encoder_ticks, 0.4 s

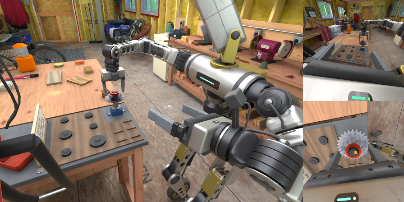R joints 110 79 -104 112 -84 94 121, 375 -370 132, 0 0 -100, -100 -4 0, 85. L joints 24 55 3 124 -54 59 -50, 374 155 324, 23 -97 -7, -94 -20 -27, 110. Torso joints 411. Base. Camera 573 421 549, -41 -76 -51, -89 46 2
3299,2947,868,3325,1090,3116,3420,85,2325,2670,2087,3459,1430,2725,1474,110,411,0,0,2048

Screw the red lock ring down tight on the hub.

3342,2946,915,3331,1134,3193,3436,110,2325,2670,2088,3459,1430,2725,1474,110,411,0,0,2048
